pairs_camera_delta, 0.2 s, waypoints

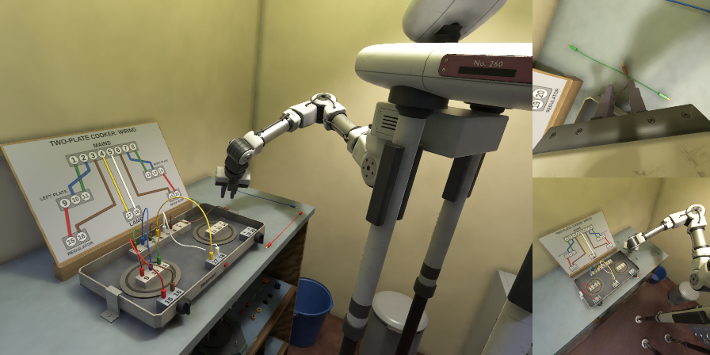R -139 60 1089, -27 63 73, 96 9 27, 23. Base. Camera 539, 9 -93 -35

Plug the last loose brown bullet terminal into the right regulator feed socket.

position x=+7 y=+12 z=+15 rotation rx=+8.9 ry=-11.3 rz=-5.1 grip=+3 | base forward=+0 left=+0 turn_left=+0.0
